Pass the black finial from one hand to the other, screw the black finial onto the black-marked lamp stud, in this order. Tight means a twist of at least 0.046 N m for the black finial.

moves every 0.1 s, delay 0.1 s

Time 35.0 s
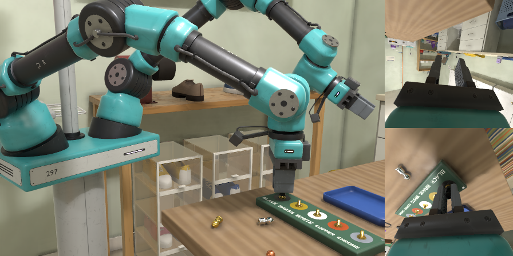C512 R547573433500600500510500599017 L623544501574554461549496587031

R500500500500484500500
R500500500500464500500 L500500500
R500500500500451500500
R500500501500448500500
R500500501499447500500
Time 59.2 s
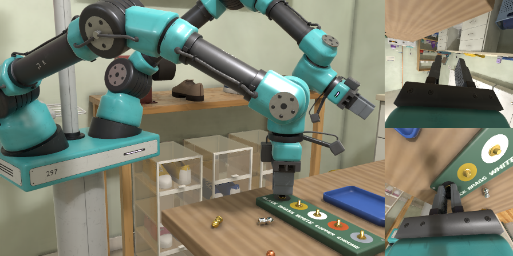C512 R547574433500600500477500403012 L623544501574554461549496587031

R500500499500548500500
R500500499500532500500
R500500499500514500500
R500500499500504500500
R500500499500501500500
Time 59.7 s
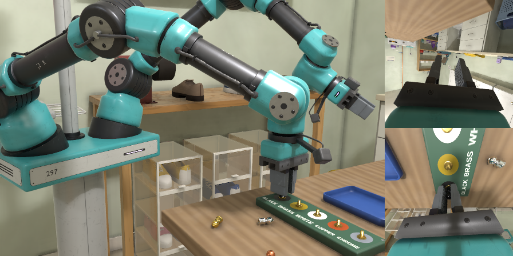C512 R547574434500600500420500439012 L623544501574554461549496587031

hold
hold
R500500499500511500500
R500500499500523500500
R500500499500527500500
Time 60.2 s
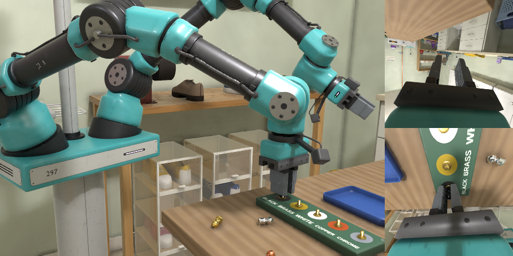C512 R547574434500600500416500446012 L623544501574554461549496587031

R500500499500527500500
R500500499500527500500
R500500499500528500500
R500500498500528500500
R500500498500527500500
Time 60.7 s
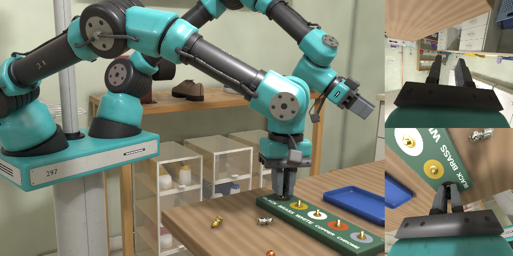C512 R547574434499600500400499501012 L623544501574554461549496587031

R499500499500527500500
R499500499500527500500
R499500499500521500500
R499500499500513500500
R500500500500495500500
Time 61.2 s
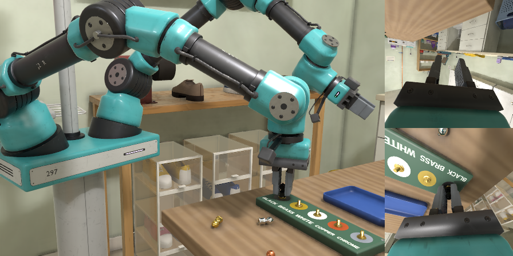C512 R547574433500600500409500541012 L623544501574554461549496587031

hold
hold
R500500500500499500500 L500500500
hold
R500500500500502500500
R500500501500506500500
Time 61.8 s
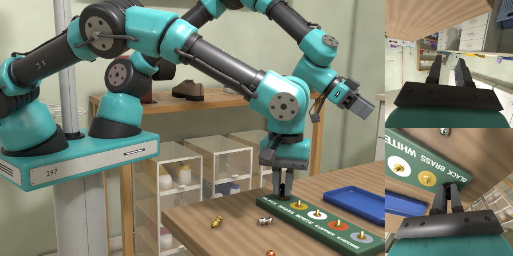C512 R547574433500600500407500537012 L623544501574554461549496587031

R500500501500510500500
R500500500500499500500
hold
R500500500500497500500
hold
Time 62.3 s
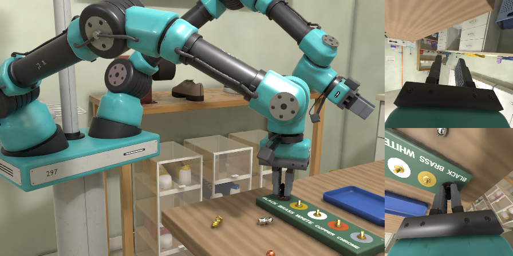C512 R547574433500600500408500540012 L623544501574554461549496587031

hold
R500500500500500500522
hold
hold
hold
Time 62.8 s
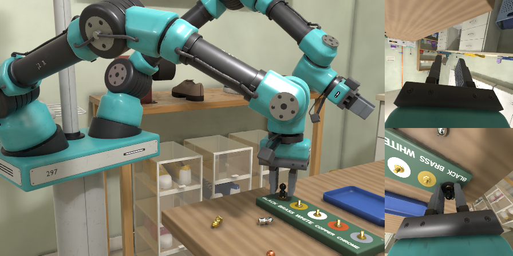C512 R547574433500600500408500540029 L623544501574554461549496587031

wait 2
R500499500
R500494500
R499486500
R498477501499500498500
R496470501498500495500
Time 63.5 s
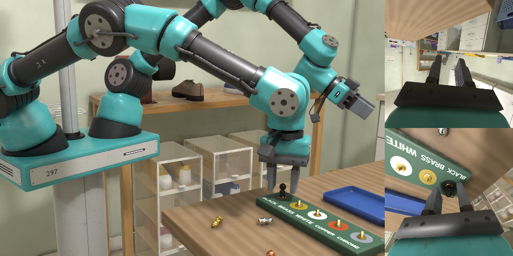C512 R547570433500600500408500540034 L623544501574554461549496587031

R494465502496500491500
R491464504494500487500
R486464506494500485500
R483468507494500485500
R483475507495500487500
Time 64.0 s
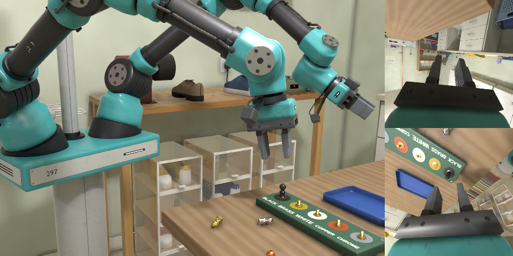C512 R543553435519598492410520539034 L623544501574554461549496587031

R485481507496500490500
R489488504497500493500
R492493503498500496500
R496497502
R499499501500500499500
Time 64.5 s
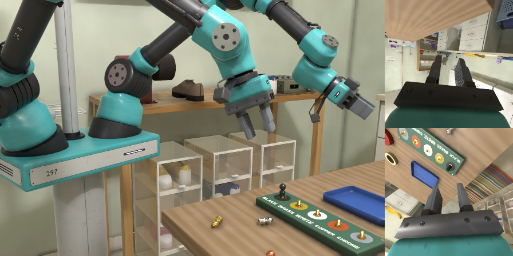C512 R536544438535592484415538537034 L623544501574554461549496587031

hold
hold
hold
hold
hold
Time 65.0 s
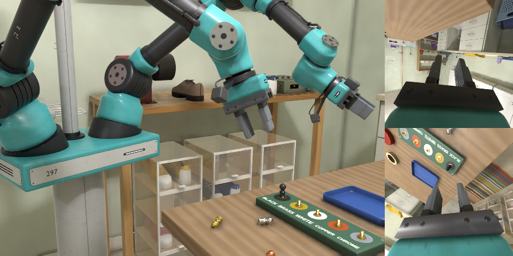C512 R535544439536592484416539537034 L623544501574554461549496587031

hold
hold
hold
hold
hold
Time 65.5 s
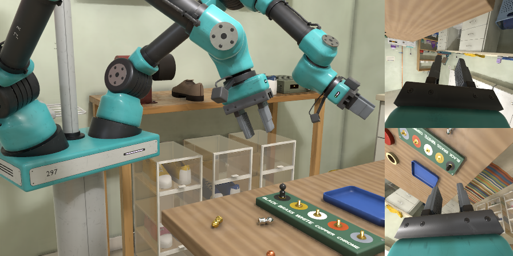C512 R535544438536592484416539537034 L623544501574554461549496587031

done
